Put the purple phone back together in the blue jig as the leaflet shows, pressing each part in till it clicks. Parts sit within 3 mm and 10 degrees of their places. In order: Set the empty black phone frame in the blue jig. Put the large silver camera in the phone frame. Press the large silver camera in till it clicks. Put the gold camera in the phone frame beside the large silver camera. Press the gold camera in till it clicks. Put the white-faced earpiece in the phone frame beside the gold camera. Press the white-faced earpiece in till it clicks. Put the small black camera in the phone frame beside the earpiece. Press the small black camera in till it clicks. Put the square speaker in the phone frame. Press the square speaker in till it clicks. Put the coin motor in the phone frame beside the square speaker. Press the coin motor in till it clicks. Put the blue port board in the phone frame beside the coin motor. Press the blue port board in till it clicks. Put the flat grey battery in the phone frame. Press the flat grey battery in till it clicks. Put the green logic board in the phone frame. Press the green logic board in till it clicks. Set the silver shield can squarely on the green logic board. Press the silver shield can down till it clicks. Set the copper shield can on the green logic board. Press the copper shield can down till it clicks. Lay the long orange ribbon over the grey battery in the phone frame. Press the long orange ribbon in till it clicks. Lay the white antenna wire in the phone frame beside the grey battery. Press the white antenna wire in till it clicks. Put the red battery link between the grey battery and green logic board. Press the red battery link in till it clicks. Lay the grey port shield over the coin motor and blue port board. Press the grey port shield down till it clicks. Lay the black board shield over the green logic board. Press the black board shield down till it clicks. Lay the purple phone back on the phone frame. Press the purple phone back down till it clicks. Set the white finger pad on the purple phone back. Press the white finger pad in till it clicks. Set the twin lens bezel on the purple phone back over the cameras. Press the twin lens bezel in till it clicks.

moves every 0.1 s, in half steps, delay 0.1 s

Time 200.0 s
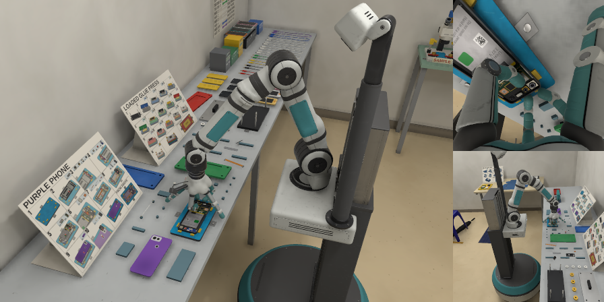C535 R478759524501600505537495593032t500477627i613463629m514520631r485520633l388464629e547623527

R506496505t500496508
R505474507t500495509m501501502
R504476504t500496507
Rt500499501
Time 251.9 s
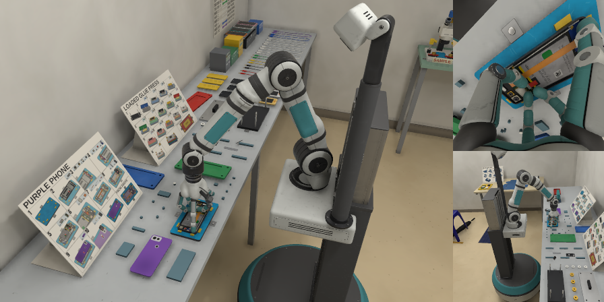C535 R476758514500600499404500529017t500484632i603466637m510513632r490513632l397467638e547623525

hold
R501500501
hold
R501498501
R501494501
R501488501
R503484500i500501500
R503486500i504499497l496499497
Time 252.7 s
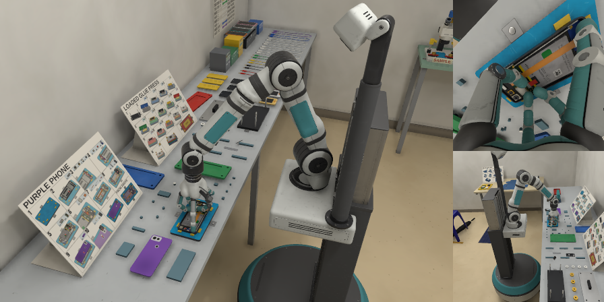C535 R475757514500600500404500529017t500484632i603467637m510513632r490513632l397467638e548623525

Ri507497495r500501500l494498495
Ri507497494
Rt500499500i506498495l495498496
Ri503499497m500501500l496498496
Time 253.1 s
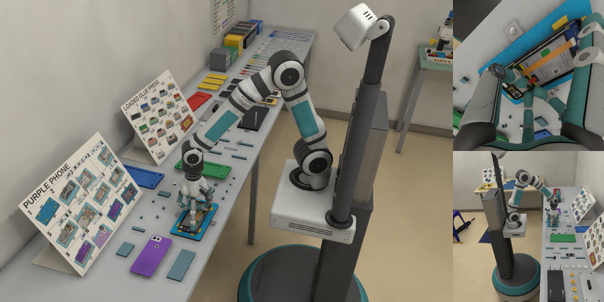C535 R476755514500600500404500530017t500484632i609464632m510513632r490513632l392465634e549623525

R499492501i502499498l496499496
R489484501500500503500l497499497
R483494498502500507500i504499496
R483516498503500508500
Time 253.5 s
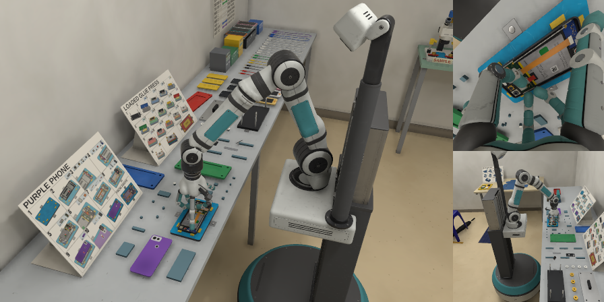C535 R474754514499600500404499530018t500483632i609464633m510514632r490514632l388464630e550623525

R487530499502500507500
R494528500502500504500
R501524501
R503526503m500500501
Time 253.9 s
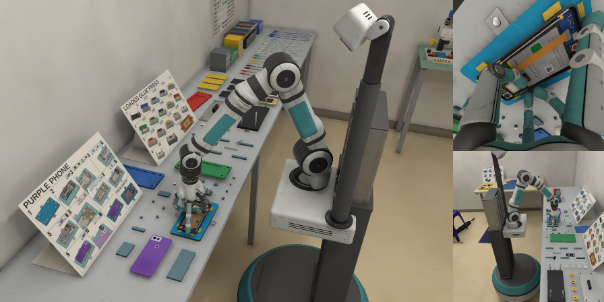C535 R471758514495600502405494529017t500483631i609465632m510514632r490513632l388464630e546624524

R503528503t500499503i505498495r499501502
Ri505498495m501501504r498502504
R503508503t500498506i503498497m502502505
R503484503m502503506r498503506
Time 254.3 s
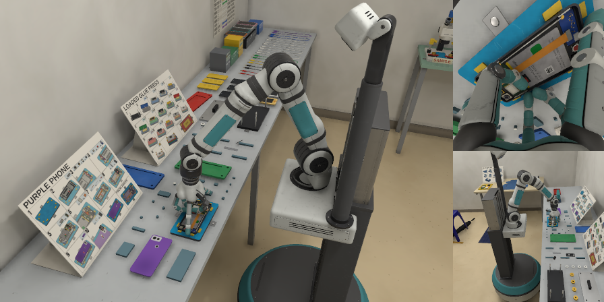C535 R471759514494600502405494529014t500485629i611464631m509512629r491512629l388464630e545624524

R503476503t500497506i501500499m503503505r497503505
Rt500498502m501502502r499501502
Rt500500499m500500499r500500499
R501496501t500501497m499499498r501499498
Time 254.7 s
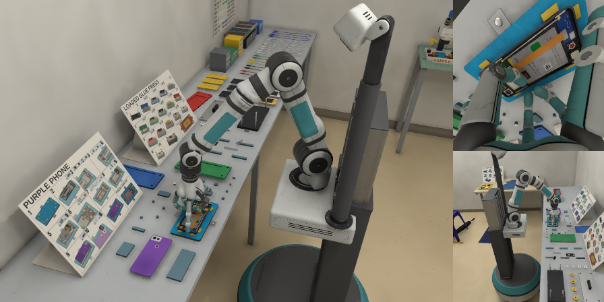C535 R471756514495600502405494529020t500482635i613463629m511515635r489515635l388464630e548623524

Rt500502498m499498498r502498498
R506486508500504500500t500498499m501501499r499501499
R511472521499510499500t500496500m502503500r498503500
R522466547497520497500m502503500r498503500
R535470575497534494500
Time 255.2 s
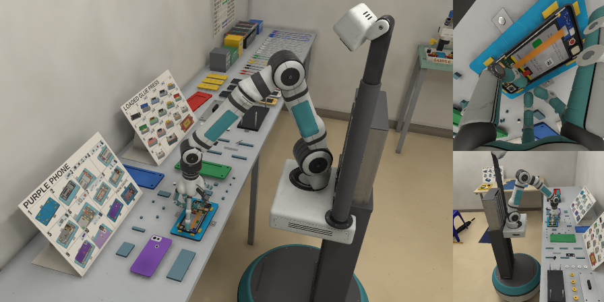C535 R472753516495600502406495533020t500481633i613463629m511515633r489515633l388464630e550622525

R544476597497544494500
R550484611498550496500
R554490616498552496500
R554494616500554497500
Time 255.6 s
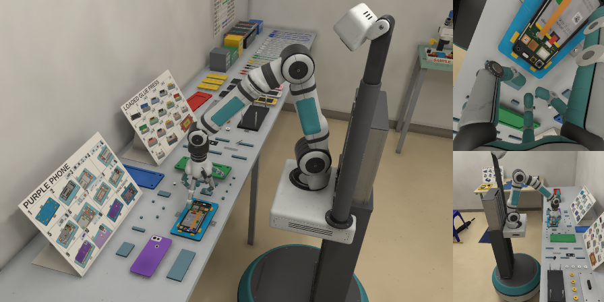C535 R480748536499600500420499560025t500479633i613463629m512517633r488516633l388464630e559619531

R554496616501554499500
R554498616501554499500
R554500616501554499500
R552498618503552500500
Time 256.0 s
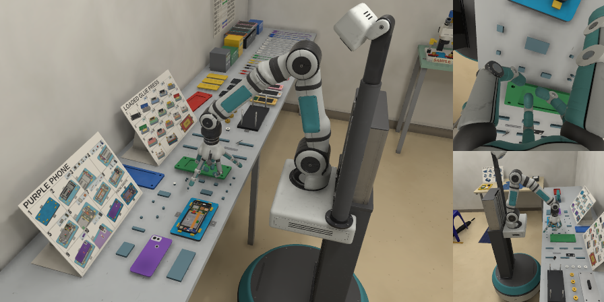C535 R492747561500600499451501587025t500479633i613463629m512517633r488516633l388464630e565618536

R552500618503552500500
R552502618501554499500
R552504618501554499500
R552506618503552500500
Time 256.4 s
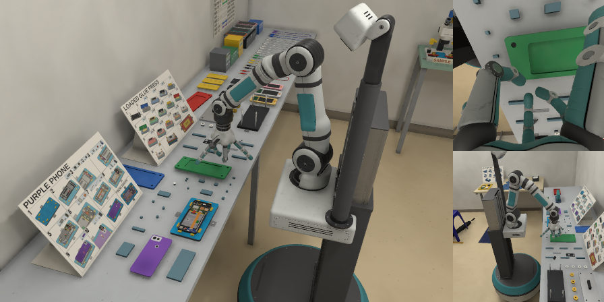C535 R503747586500600499489501599025t500479633i613463629m512517633r488516633l388464630e565619541

R549510610503548500500
R543516596501544499500
R532524569501532499500
R520528543503520500500
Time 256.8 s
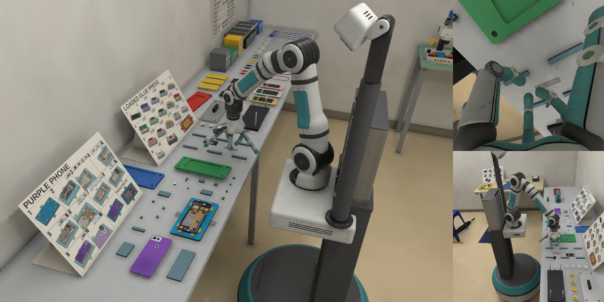C535 R513750610500600499525501597025t500479633i613463629m512517633r488516633l388464630e563621551

R509522519503510500500
R503510508
hold
hold
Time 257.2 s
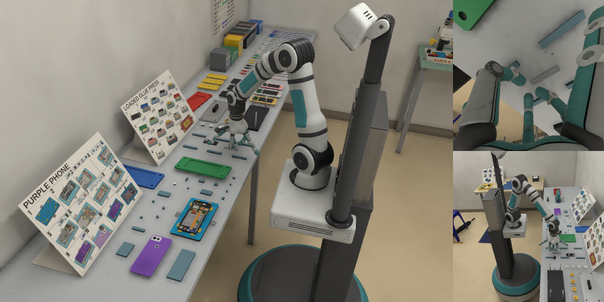C535 R515754616500600500535500594025t500479633i613464629m512517633r488516633l388464630e561623556

hold
hold
R500498497
hold
R500500497
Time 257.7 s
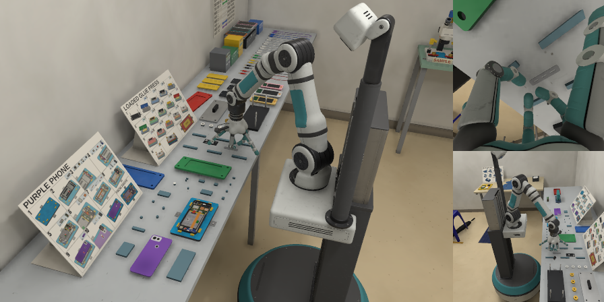C535 R515754616500600500534500594025t500479633i613464629m512517633r488516633l388464630e561623556

hold
hold
R500500503
R496504513
R491512524
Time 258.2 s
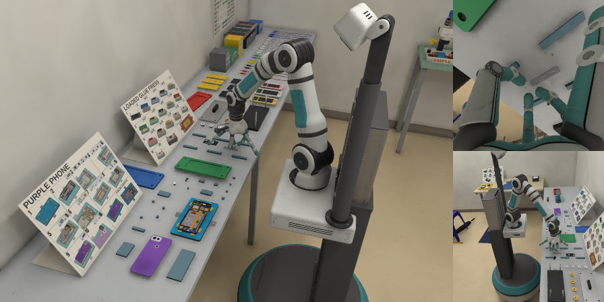C535 R515754616500600500534500594025t500479633i613464629m512517633r488516633l388464630e561623556

R489524527
R490532523
R494528513
R497520506
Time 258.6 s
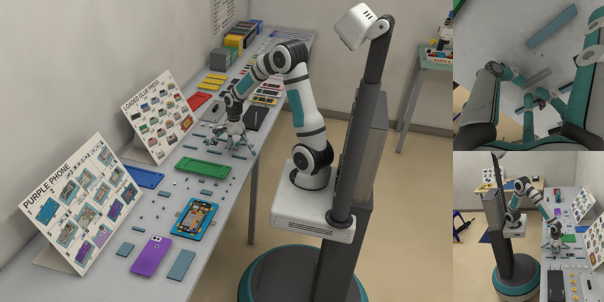C535 R512759621500600500534500594025t500479633i613464629m512517633r488516633l388464630e557626562

R501510501
hold
R501500499
hold
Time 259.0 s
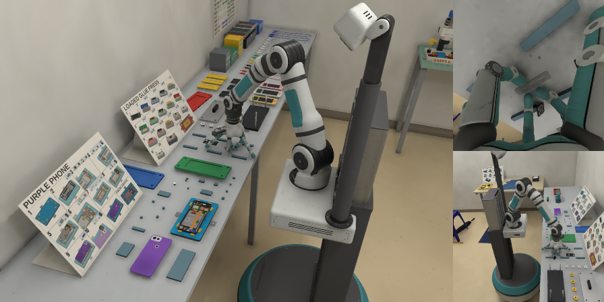C535 R512762622500600500534500594025t500479633i613464629m512516633r488516633l388464630e556628564

Rt500502500m499498500r501498500
Rt500505500m497496500r503496500
Rt500505500
Rt500505500m497496500r503496500
Rt500505500m497496500r503496500
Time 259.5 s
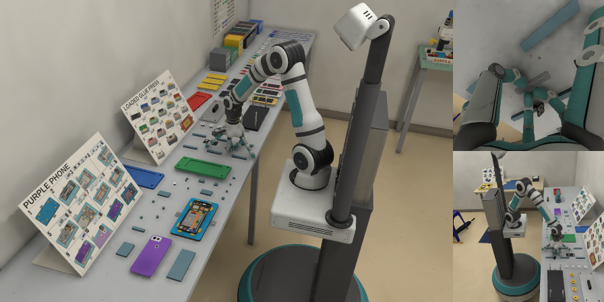C535 R512762622500600500534500594016t500484633i613464629m509513633r491513633l388464630e556628564

Rt500503500m497496500r501498500
Rt500502498i498500502m499498498r501498498l501500501
Ri495501504l505501504
Ri494502505l506502505
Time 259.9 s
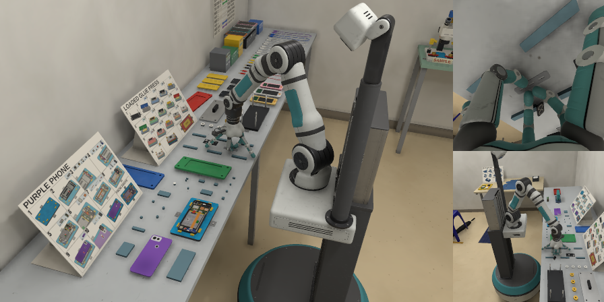C535 R512762622500600500534500594014t500485633i613463629m508512633r491512633l388464630e556628564

Rt500503499m499498499r501498499l506502505
Ri494502505l506502505
hold
Ri494502504l506502504
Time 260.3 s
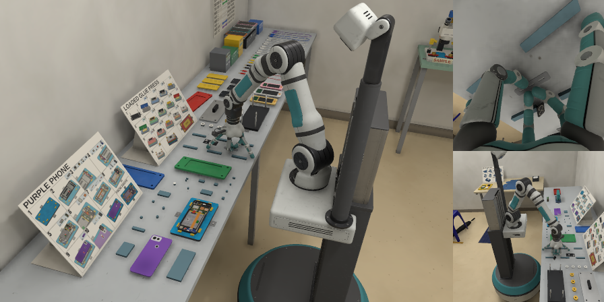C535 R512762622500600500534500594013t500486633i607465634m508512633r492512633l393465634e556628564

R503498500
R503492500
R500484497500498500500
R495468485500490500500
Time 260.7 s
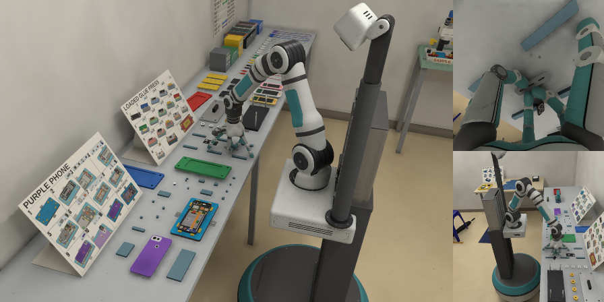C535 R512761622500600500534500594012t500486633i603467637m508512633r492512633l397466637e556627564

R488454465500476500500
R480450436501456499500
R472452412500438500500
R465460395500426500500
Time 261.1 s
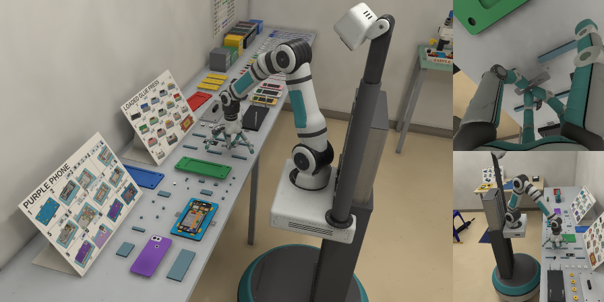C535 R509752611500600500510500599012t500486633i602467637m508512633r492512633l398467637e559623556

R462470387500422500500
R462480381499420501500
R462488381497418500500
R461492383497416500500
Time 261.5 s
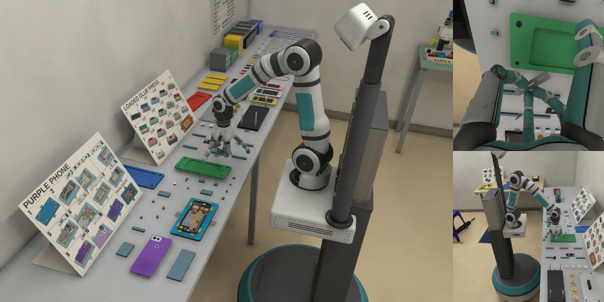C535 R501746586500600501453499588012t500486633i602467637m508512633r492512633l398467637e565619542

R459496382497416500500
R459498382497418500500
R462498381497418500500
R461498383499416501500
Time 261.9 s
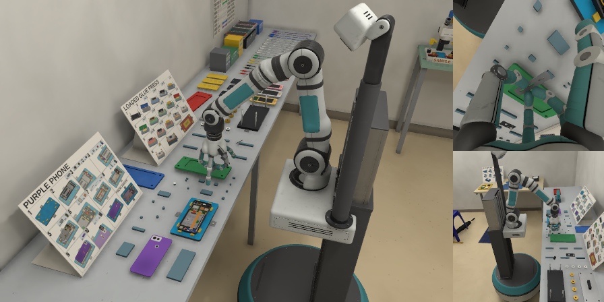C535 R492746560501600501410500543012t500486633i602467637m508512633r492512633l398467637e566618536

R459500382499416501500
R459500382497418500500
R461502383497418500500
R458502383497416500500
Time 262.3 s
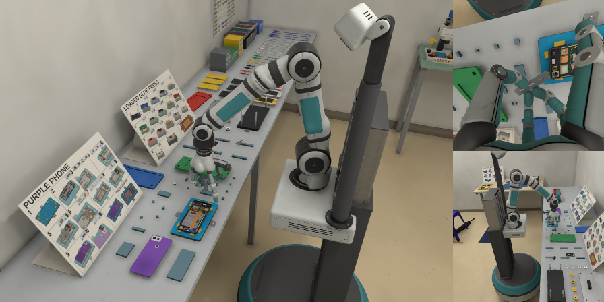C535 R483745534500600501402500482012t500486633i602467637m508512633r492512633l398467637e563618531

R459504382497416500500
R459506382497418500500
R461510386499420501500
R464516397499426501500
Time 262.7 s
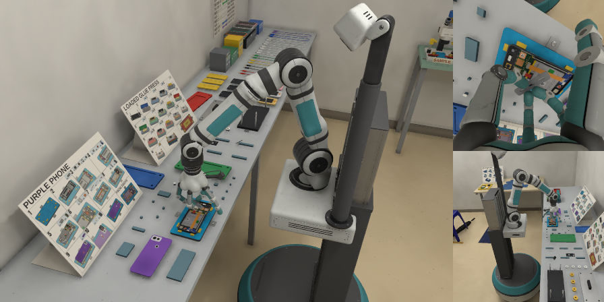C535 R475747508500600501431501428012t500486633i602467637m508512633r492512633l398467637e555621525

R470522414497438500500t500503497i499500501m500498499l500500501
R480526441497458500500
R489526468499476501500
R497516486499490501500
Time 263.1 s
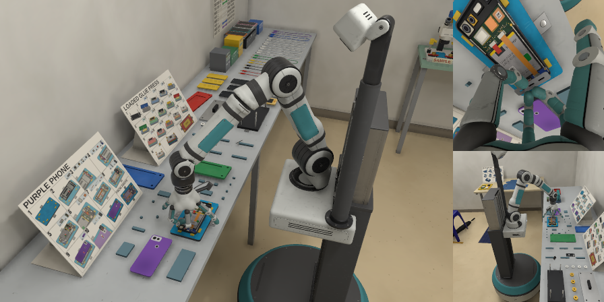C535 R469752492500600501465501406012t500486633i601467638m508512633r492512633l397466638e545625518

Rl499500499
hold
R501498501
Rl501500500
hold
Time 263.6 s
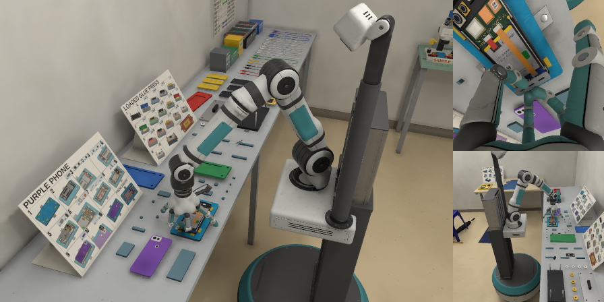C535 R469753491500600500468500405012t500486633i601467638m508512633r492512633l397467637e544626517

R503498503
hold
hold
hold
R501508501
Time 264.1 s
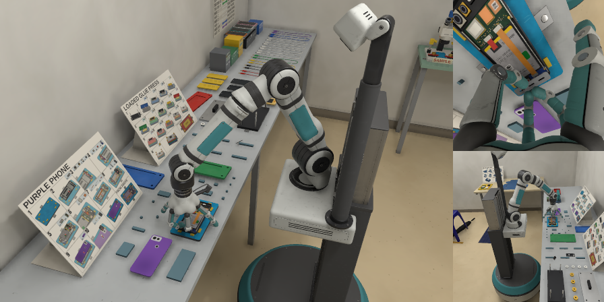C535 R469754491500600500467500405012t500486633i601467638m508512633r492512633l399467638e544626517

R501516501
R501516501
R501512501
hold
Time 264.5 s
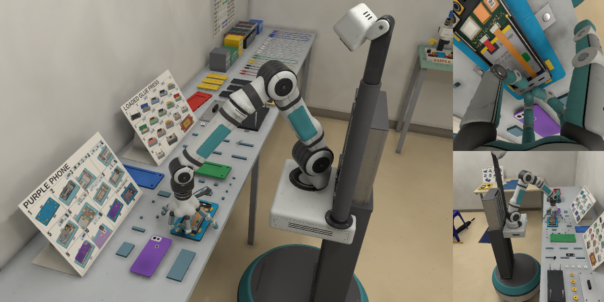C535 R469757491500600500467500405012t500486633i601467638m508512633r492512633l399467638e542627516

hold
R503498500
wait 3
Rt500501499m500499500r500499500
Rt500499500m500499500r500499500
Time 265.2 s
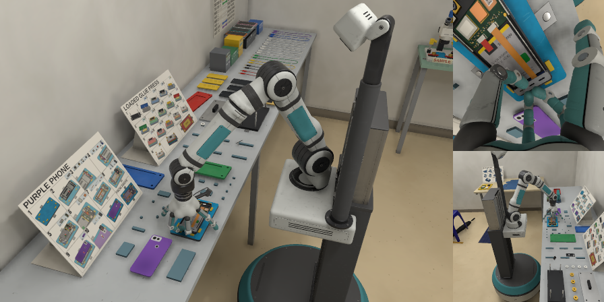C535 R469757491500600500467500405012t500486633i601467638m508512633r492512633l399467638e541627516

Rm500501500r500501500
Rt500499500m501501500r499501500
Rt500499500m501502500r499502500
Rt500497500i503499498m502503500r498503500l497499498
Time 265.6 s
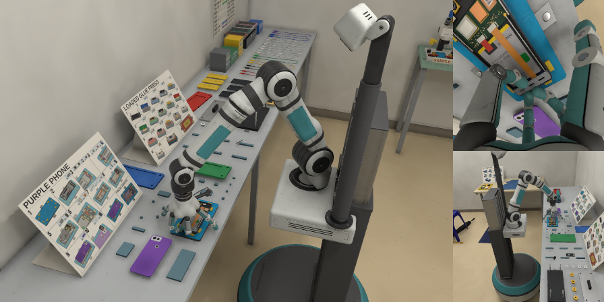C535 R469757491500600500467500405014t500485633i601467638m508512633r492512633l399467638e541627516

Rt500494500i507498495m504505500r496505500l493498495
Rt500494500i509497493m504505500r496505500l492498494
Ri508497494l492498494
Ri506498495l494498495
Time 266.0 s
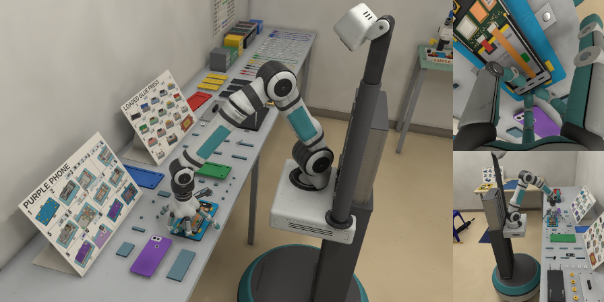C535 R469757491500600500467500405025t500479633i608465633m512517633r488517633l392465633e541627516

hold
hold
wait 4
R501490496
R502480486497500500500
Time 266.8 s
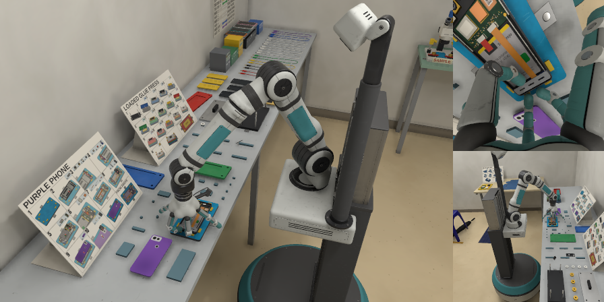C535 R469757491500600500467500405028t500478633i612463630m513518633r487518633l388463629e541627516

R502484477494500503500
R500500476492500503500
R501516482492500503500
R501526493
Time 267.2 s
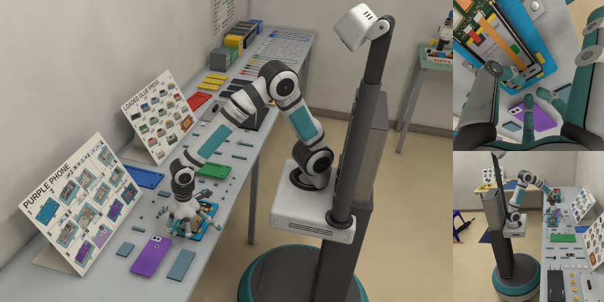C535 R469756486499600496467496406028t500478633i612463630m513518633r487518633l388463629e543627515

R503528500
R503532500
R501532499t500497506
R501526496t500496508
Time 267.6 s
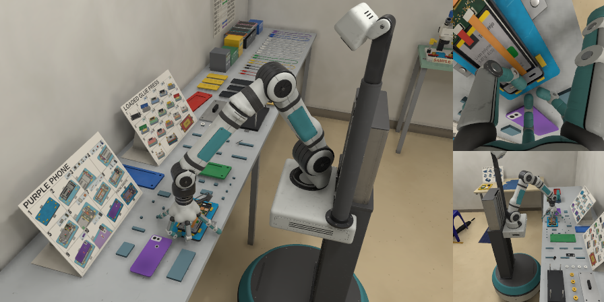C535 R469759486498600496467495406026t500482625i612463630m513518633r487518633l388463629e540628515

R501508496t500494510
R500480494t500493512
R501470496t500493511
R504480501t500494507
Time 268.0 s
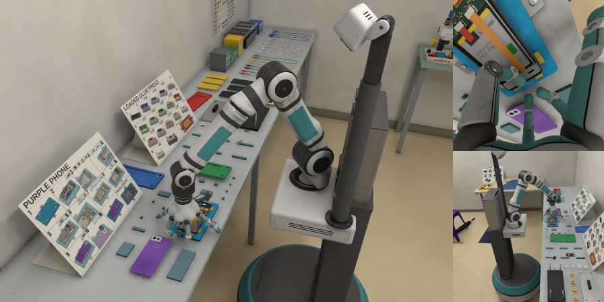C535 R469757485498600495468495406029t500477634i612463630m513518633r487518633l388463629e542627515

Rt500501499
Rt500503496
Rt500504495
R502488510t500500497m501501500r499501500
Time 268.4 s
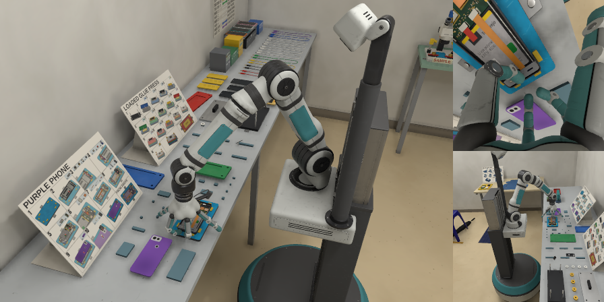C535 R469755485498600495468494406029t500477635i612463630m513518633r487518633l388463629e543626515

R503470524t500495499m503504500r497504500
R505460551503500500500t500493500m505506500r496506500
R508458583506500497500m504505500r496505500
R509464609506498497500
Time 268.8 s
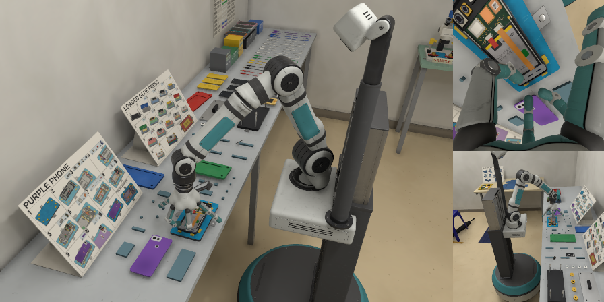C535 R469749493498600496468496406039t500472633i612463630m516522633r484522633l388463629e547624518

R511472624506498497500
R513480631504498498500
R511486634503498500500
R512492635503498500500
